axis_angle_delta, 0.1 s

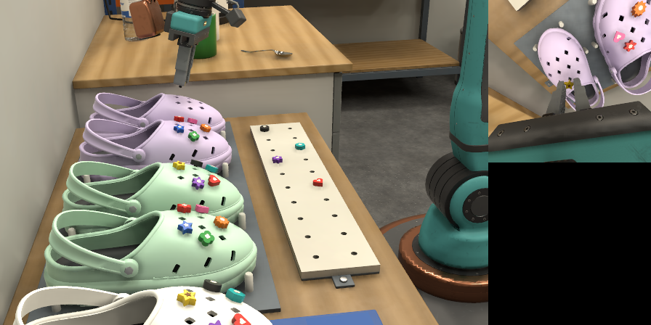R 617 190 123, 22 10 -97, -3 100 9, 16. Camera 264 1239 446, 20 -89 -41, -98 -21 -3

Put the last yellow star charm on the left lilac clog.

position: 0.4 0.1 -0.5; rotation: 0.09 -0.99 -0.15 0.4; gripper: 0.0
